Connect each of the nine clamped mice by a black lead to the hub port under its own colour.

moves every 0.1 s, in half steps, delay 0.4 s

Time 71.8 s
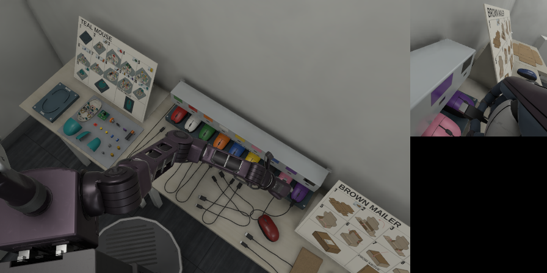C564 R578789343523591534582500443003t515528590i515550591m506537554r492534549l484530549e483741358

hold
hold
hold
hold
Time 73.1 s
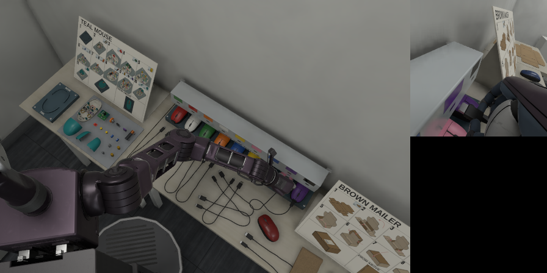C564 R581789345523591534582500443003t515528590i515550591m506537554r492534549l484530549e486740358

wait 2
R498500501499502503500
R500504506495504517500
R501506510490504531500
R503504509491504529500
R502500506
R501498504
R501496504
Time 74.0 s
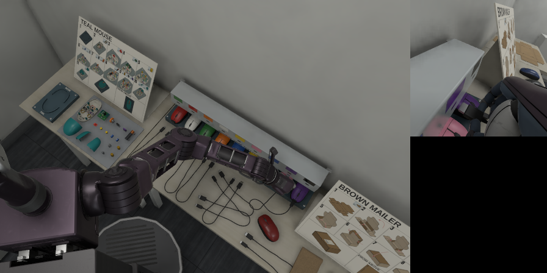C564 R580790346518593532581504442003t515528590i515550591m506537554r492534549l484530549e487738359

R502498506
R502498506500502500500
R503498508500506500500
R503498509500510500500
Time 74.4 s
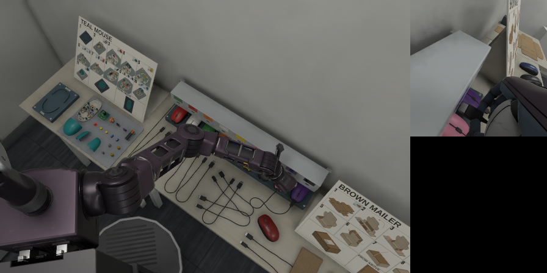C564 R581791347509595528580510440003t515528590i515550591m506537554r492534549l484530549e492733359

R504500511500510500500
R504500511500508500500
hold
R503500508500502500500
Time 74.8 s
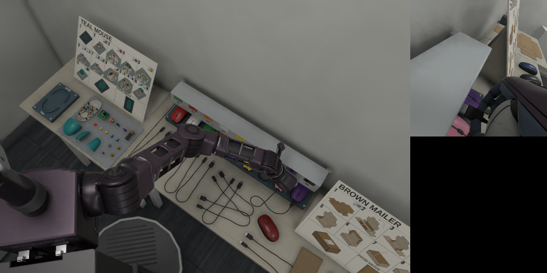C564 R582790348510595528578510438003t514528590i515550591m506537554r492534549l484530549e493733359

hold
hold
hold
hold
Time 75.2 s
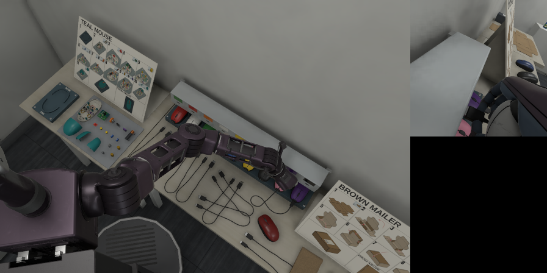C564 R582791349511596528575510435003t513528590i515550591m506537554r492534549l484530549e493732359

R501500508503500497500
R501500508505500496500
R500500506508500493500
R500500506510500492500
R500500506510500492500
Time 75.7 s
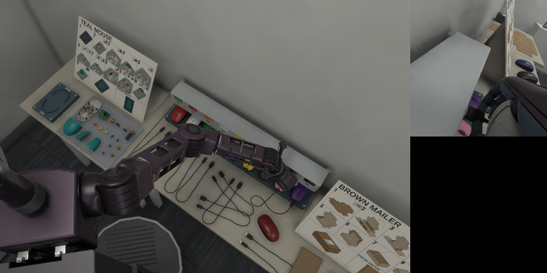C564 R582791349511595528575510435003t513528590i515550591m506537554r492534549l484530549e494732359

R500500506509500495500
hold
R500498506503500497500
hold
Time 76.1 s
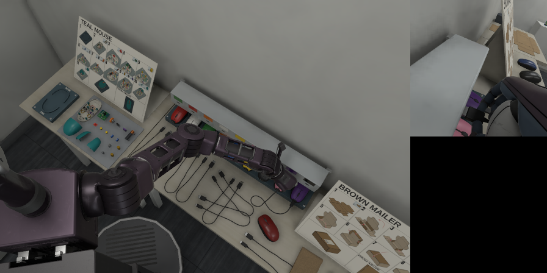C564 R582791349515593533575511435003t512528590i515550591m506537554r492534549l484530549e492733360

hold
hold
R499498503t503512494i502488494
R498498501t499500500i500499500
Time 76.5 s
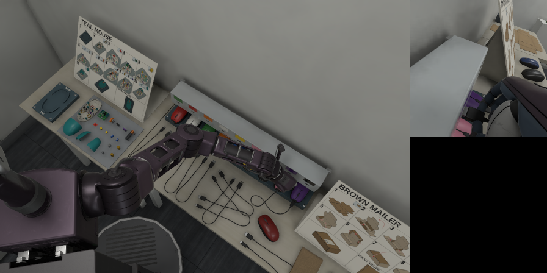C564 R582791349517592536575511435003t512528590i515550591m506537554r492534549l484530549e492733360

R498500501t500498500i499502500
R496500501t500496500i498503499
R495500498499498496500t501494500i499506499m500500502r500500501l500501500
R493498492495494493500t502494500i499506500m500500505r500499502l499501500
R489496487494492489500t501497500m500499506r499501504
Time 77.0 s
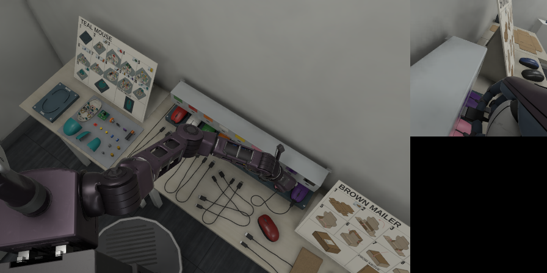C564 R582791349517592536575511435003t513528590i517550592m506537554r492534549l484530549e491734360

R488496485493490487500t501500500i499501500m499500505r499500504
R488496485495492487500m499500504r500500502l500501500
R492498488496494489500i500499500r500500502
Rm500500502r500500502l500501500
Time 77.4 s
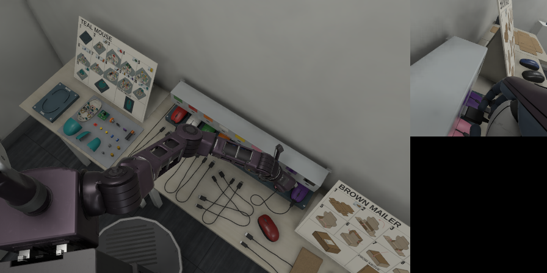C564 R582791348519592535577509436012t513521590i515556591m506537556r492534550l483530549e490735360

Rl500501500
hold
hold
R497500499500498500500t501505500i501495500l500501501
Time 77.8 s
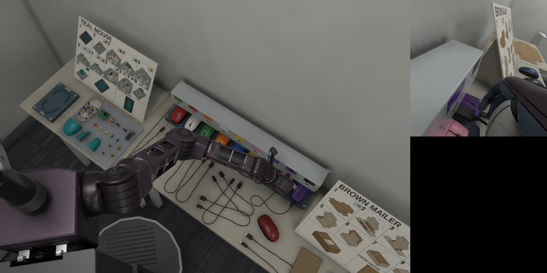C564 R581790346524591533580501440013t514521590i514558591m505537561r492534553l482531549e486739359

R497502499
hold
Ri500495500
Rt500501500i500495500
Rt500497500i500495500
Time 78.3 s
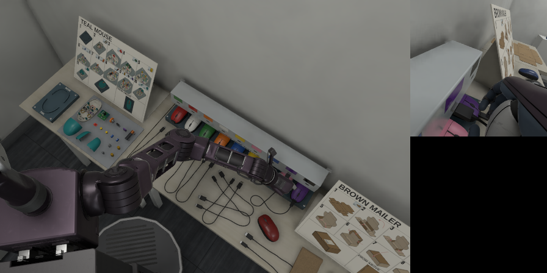C564 R581790346524591533581500441012t514522590i514557591m505537562r492534555l482532549e485740358

Rt500496500i501495500
Ri501495500
R499496503i501495500
R499494504500502500500t500501500i500499499
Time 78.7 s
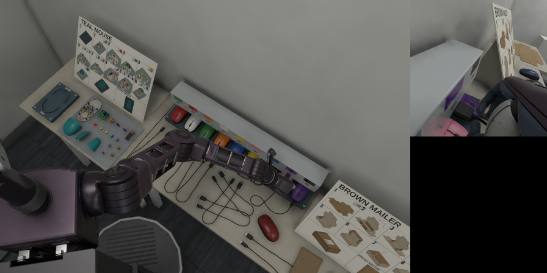C564 R581791345524591533581500441004t515527590i515550592m505537562r492534555l482533550e485740358

R502494506t500505499i500497498m500500499r500500499l500500499
R502496506500504500500t500505500i500496499m500500501r500500501l501500500
R505498507t500505500i500496500m500500501
R506500511t500499501r500500501
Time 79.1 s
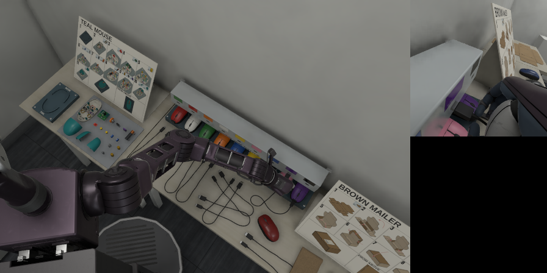C564 R581791346524591533581500441005t515523590i516545592m505537562r492534555l482533550e485740358

R507500513500502500500t500501500
R506500517t501505498i501496497m500500499r500500499l500500499
R507500519500502500500t501509496i502493495m500500497r500500497l500500498
R505500520t501510495i502491494
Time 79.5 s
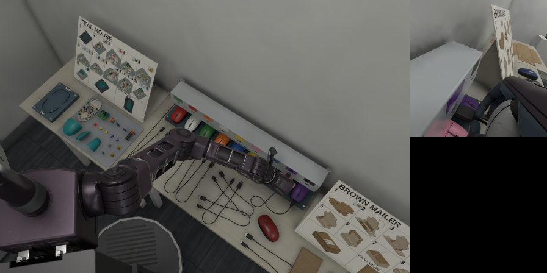C564 R581790346525591533580500440001t514526591i516543592m505536563r492534556l482533550e486739359

Rm500500497l500500498
Rm500500497r500500498l501500498
R505502513500500500500r500500498
Rm500500497r500500498l501500498
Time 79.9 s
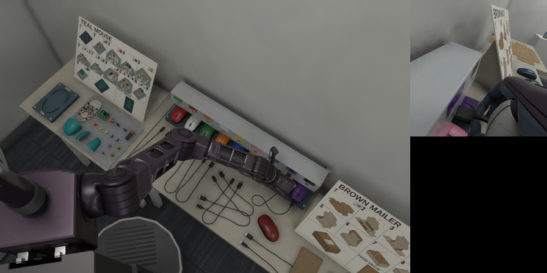C564 R582790346525591532579500438000t514527591i516544592m505536562r492534555l482533549e487738359

hold
Rm500500497r500500498l500500498
hold
hold
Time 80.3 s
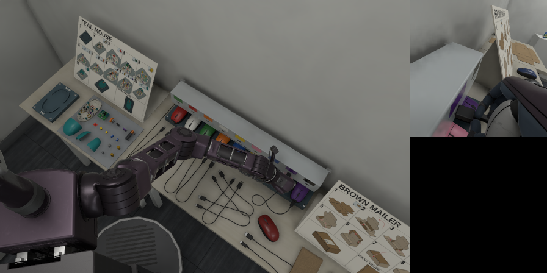C564 R582790347525591532579500438000t514527591i516543591m505537558r492534552l483533547e487737359

Rm500500498r500501498l500501498
Re494522483
Re487550458
Re486568437
Rm500501499r499501499l500501499e492566424
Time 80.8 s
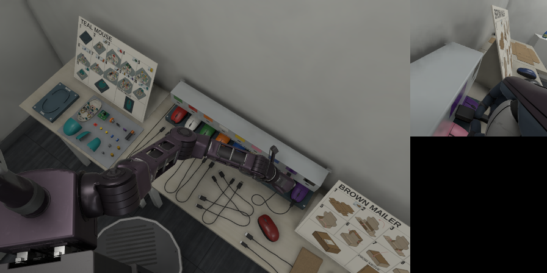C564 R582790347525591532578500438000t514527591i516543591m505537555r492533550l482533545e487737359

R505502513e499560418
Re507552413
Re516542407
Rr500501499e523532403
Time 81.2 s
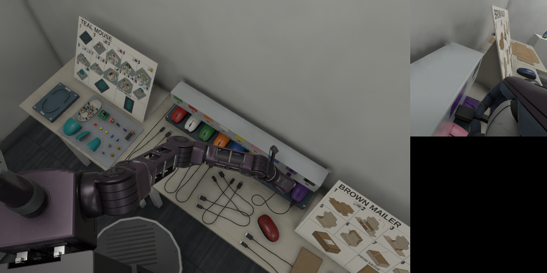C564 R582790347525591532578500438000t514527591i516543591m505537553r492534548l482534543e485745353

Re531520402
Re540510401
Re545498406
R505502509r500501500e545490416
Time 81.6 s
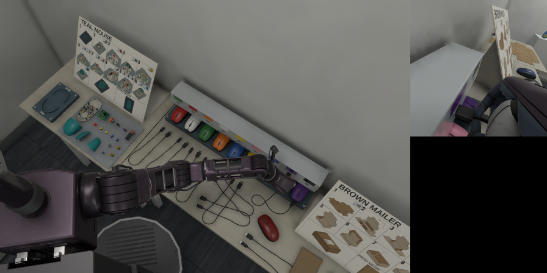C564 R582790347525591532578500438000t514527591i516543591m505538552r491535547l482535543e485755337

R503500501t501506497i501498499m500499502r500500502l500500501e529490443
R499498498t500502499i499506501m500499506r500499503l501499504e513496470
R499498496t500499500i498511502m500499509r500499505l501498507
R499496496i498512502r500499504
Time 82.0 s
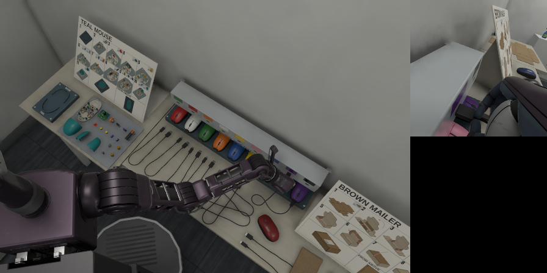C564 R582790347526591532578500438000t514527591i516542590m505538552r491536547l482535542e491759319

R495492493i497512503m500500505
R490482489i499505501r500500502
R485468486i500501500l500500501
R473462484498494501500i500498500r500500502
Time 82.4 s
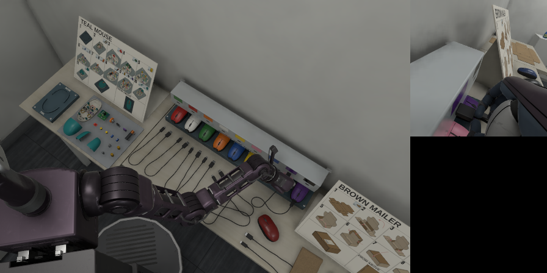C564 R582790347525591532579500438000t514528590i516544589m506536558r492535550l482534546e494758311

R446470485496478501500
R419484486494458502500
R396496488492444503500r500499501e444518407
R387502487491438503500e452504388
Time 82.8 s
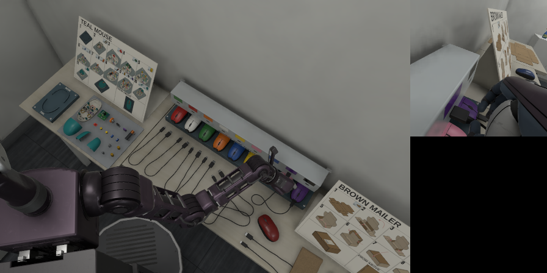C564 R581787345525591532579500438006t514526591i515554592m506536562r492535553l482533549e493758310

R382506489491436503500e466482368
R382510490491436503500e485458355
R385522492491436503500e502434355
R386536489491436503500e499432377
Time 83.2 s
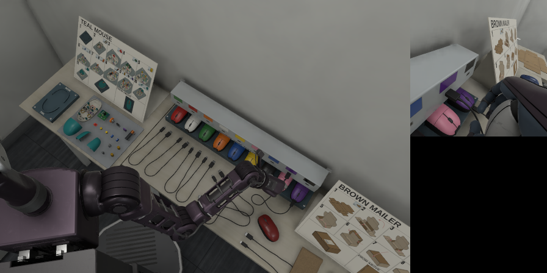C564 R568783342517593534590499457006t514526591i515553592m506536562r492534555l482533550e485762298

R386546489492434501500e486442401
R387550491493434498500
R389550492492434496500
R391552492492434496500
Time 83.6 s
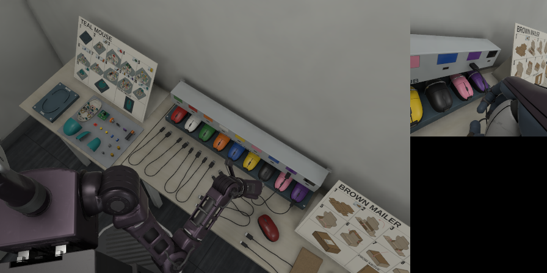C564 R546785340503595531600498496005t514526591i515553592m506536562r492534555l482533550e481756273

R391552492492434496500
R393550491492438496500
R397548491492440496500
R409542494492448496500
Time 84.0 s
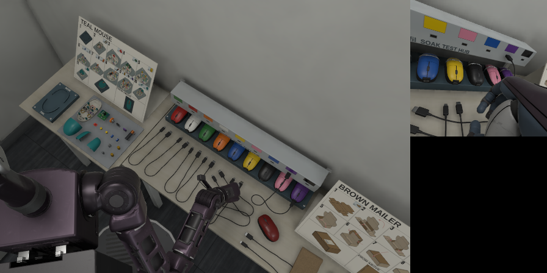C564 R525794338492597525593498537005t514526591i515553592m506536562r492534555l482533550e477747257

R433532496495460498500
R455520499496474499500
R477510500498486501500
hold
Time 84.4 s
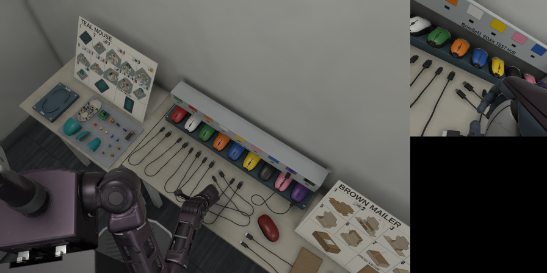C564 R505803336487598515571498571005t514526591i515553592m506536562r492534555l482533550e476741251

hold
hold
hold
hold
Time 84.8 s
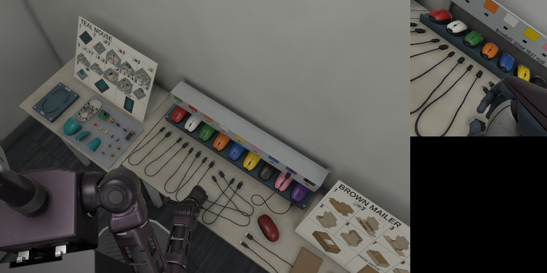C564 R496808335486599510555500583005t514526591i515553592m506536562r492534555l482533550e479739250

R499500503
R499500504
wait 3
B498498500
B491491502
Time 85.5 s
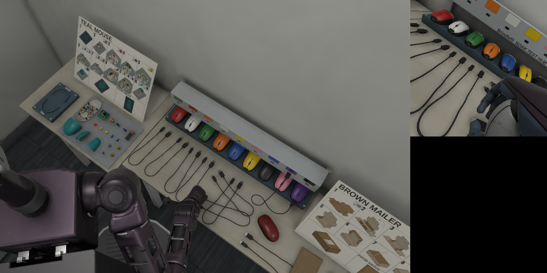C564 R496808335486598510555500583005t514526591i515553592m506536562r492534555l482533550e479739250

B479481504
B470473505
B468471505
B476477504
B488489502
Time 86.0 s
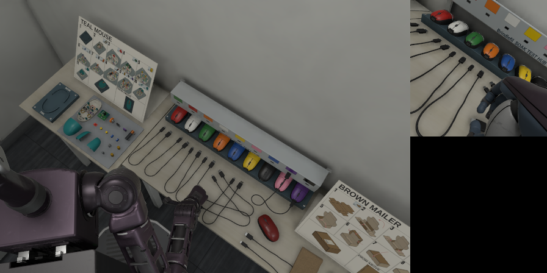C564 R496808335486599510555500584005t514526591i515553592m506536562r492534555l482533550e481739250

hold
R486498509
hold
hold
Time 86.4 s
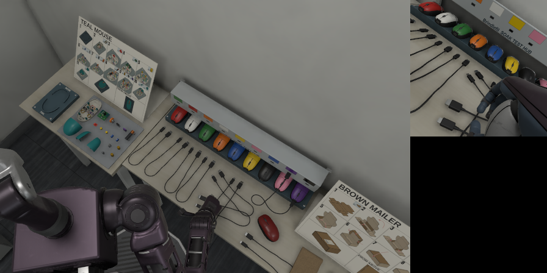C564 R510808325485598510554500584005t514526591i515553592m506536562r492534555l482533550e493739241

hold
hold
hold
hold
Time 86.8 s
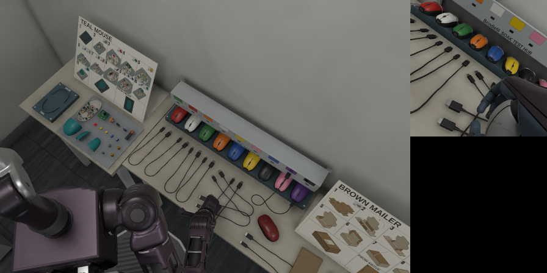C564 R508808326486599509554500584005t514526591i515553592m506536562r492534555l482533550e493739240

R503514501
R506528500500502500500
R501540502
R493542505
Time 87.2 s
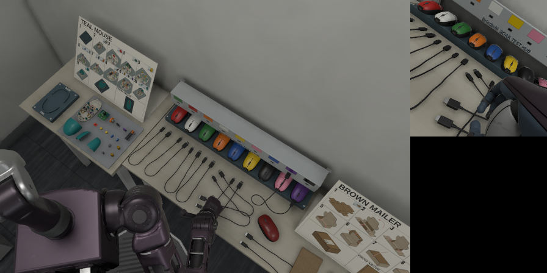C564 R509808325485598510554500584005t514526591i515553592m506536562r492534555l482533550e494739240

R490536508
R491526505
R495514504
R496506501
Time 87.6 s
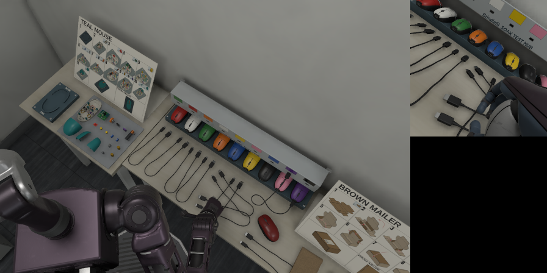C564 R510812325485598510554500584005t514526591i515553592m506536562r492534555l482533550e493740242

hold
hold
R494510506500504500500
R489520510498508501500
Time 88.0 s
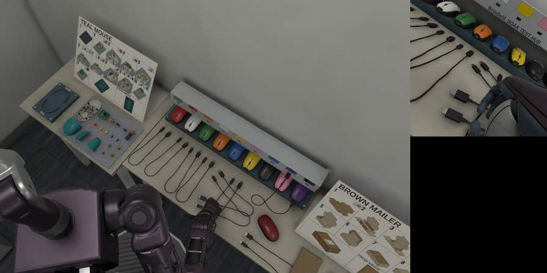C564 R509818326485598510554500584005t514526591i515553592m506536562r492534555l482533550e491744244

R489528510
R492526507
R495518504499496498500
R496510501499490498500
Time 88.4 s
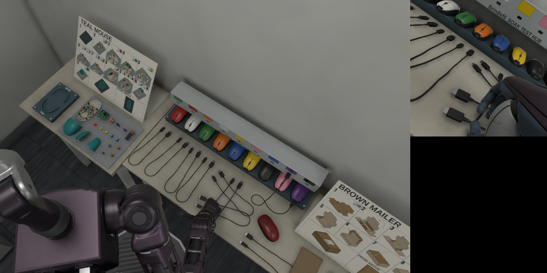C564 R508819327485598510556500583005t514526591i515553592m506536562r492534555l482533550e491744244

R496504501500482500500
R499502503500478500500
R499502503500480500500
R498500501500484500500
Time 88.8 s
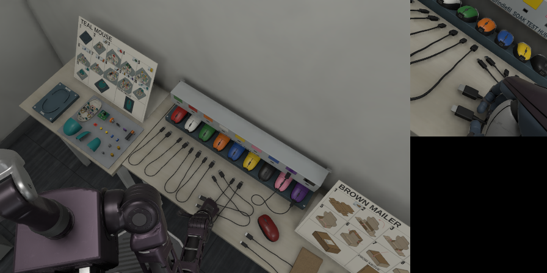C564 R507823328486599509556500583005t514526591i515553592m506536562r492534555l482533550e488748247

R496500501
Rt500501500
hold
hold
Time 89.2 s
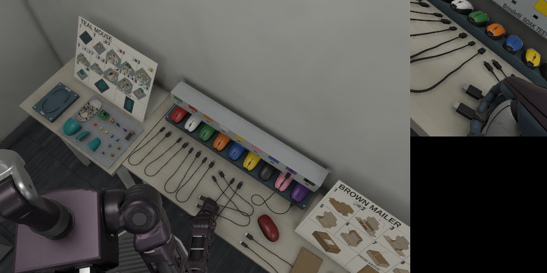C564 R507824328485599508546500589005t515526590i515552592m506536562r492534555l482533550e495745247

hold
Rt500504500i501495500
hold
Ri501495500
Rt500503500i500495500
Ri500495500
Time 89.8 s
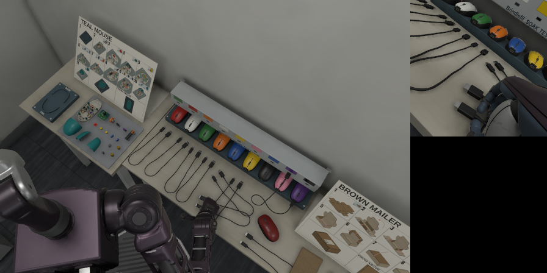C564 R507824328484598507543500590004t515527590i515552592m506536562r492534555l482533550e498744248

Rt500503500i501495499
Rt500504500i501495499
Ri501495499
Rt500504500
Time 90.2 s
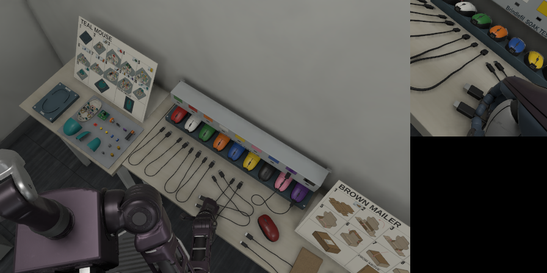C564 R507824328484598507543500590000t515531591i516546592m506536562r492534555l482533550e498744248

Rt500502499i500497498
Rt500505497i501495496m500500498r500500498l500500498
Rt500505497m500500497
R499502503501500502500r500500497
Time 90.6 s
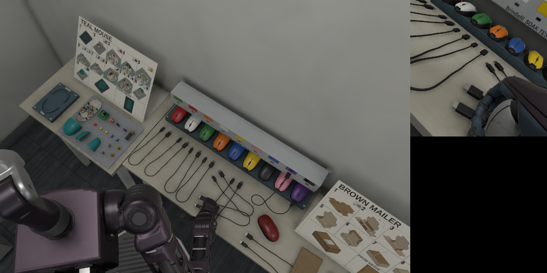C564 R507823328484598507543500590000t515533591i516543593m506536562r492534555l482533550e498744248

R498500501507500513500t500503499i500497498m500500497l501500498
R498500501512500523500m500500497r500500498
R500500500515500531500r500501498
R501500502515500531500l500501499
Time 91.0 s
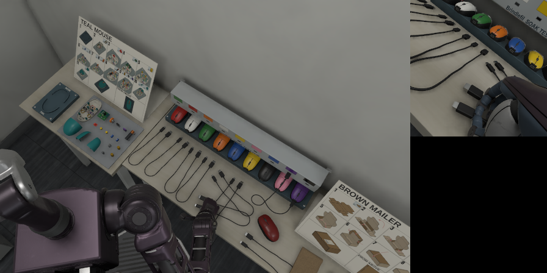C564 R507824328484598507543500590000t515534590i517542591m506536560r492534553l482533548e498744248

R500500500510500522500
hold
R498500501
hold
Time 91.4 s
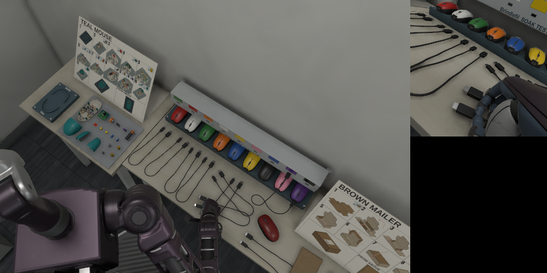C564 R506824328470594514543500590000t514534590i517542591m506536557r492534551l483533547e505741249

hold
hold
Re508496506
hold
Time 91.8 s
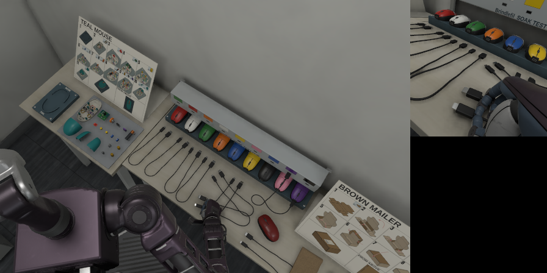C564 R506823328464591517543500590000t514534590i517542591m506536557r492535551l482534546e512737252

Re513494508
hold
Re513494508
R496498501
R496486501
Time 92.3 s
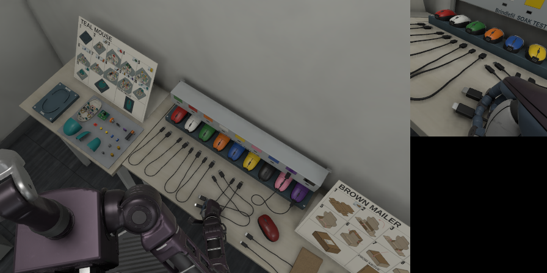C564 R506824328464592517543500590000t514534590i517542591m506536557r492535551l482534546e513737252

R499474503500502500500
R508464504500508500500
R517464505501520502500e498484482
R535472509499540503500
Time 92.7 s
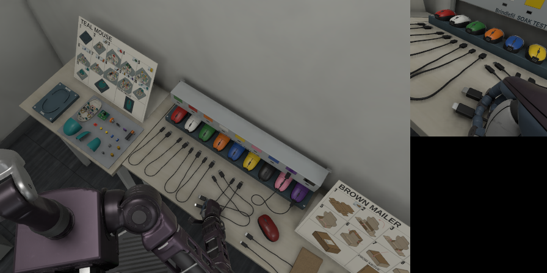C564 R506823328464592517543500590000t514534590i517542591m506536557r492535551l482534546e515736253

R549486513499558503500
R558496516499570503500
R561498517501572502500
R562498519499572503500
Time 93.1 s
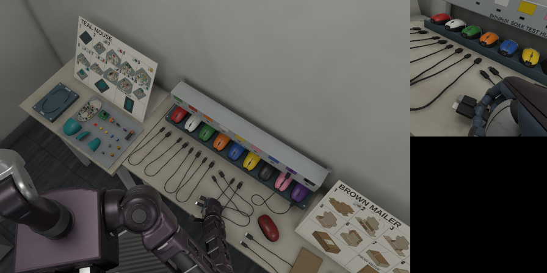C564 R508818328464591519548500588000t514534590i517542591m506536557r492535551l482534546e516733251

R562498519499574503500i500497498
R564496518499574503500t501504498i500496498m500501499l500500499e432566535
R561498517501574502500r500501499e450558545
R564498518501574502500m500501498r500501498l500501498e482546553
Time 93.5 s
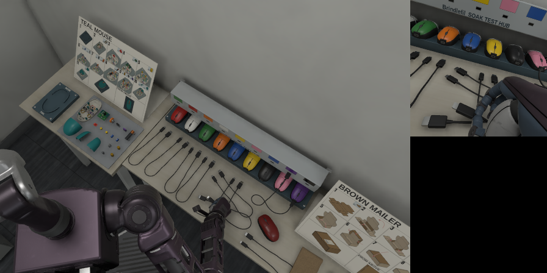C564 R518816331473591532579502562000t514534590i517542591m506536557r492535551l482534546e505739247

R562498519501574502500e509536561
R564496520500574500500e514536569
R564494520500572500500m500500499e502540578
R562494521503572501500e491544590
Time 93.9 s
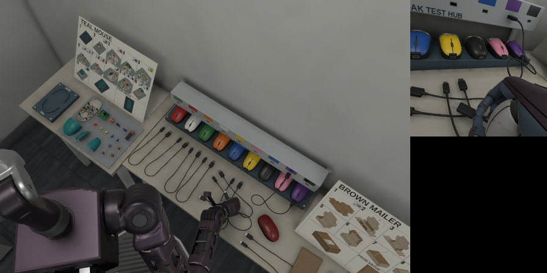C564 R531815334488590541598504519000t514534590i516542591m506537556r492535550l482534545e493750252

R556496521501566502500e495538593
R546500522500548500500e499526583
R537502527500530500500e500518572
R527504529500514500500t501503498i501497498
